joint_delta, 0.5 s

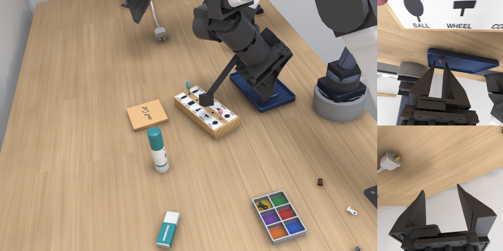R joints -25 -27 128 44 83 4, 303 -386 129, 57 -13 -81, 40 91 14, 75. L joints 71 35 82 75 57 -111, 129 -80 28, -57 -1 -82, 2 -100 0, 21. Camera 445 510 540, -18 -73 -66, -94 33 -11

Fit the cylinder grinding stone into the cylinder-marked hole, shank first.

L500501509487500500499
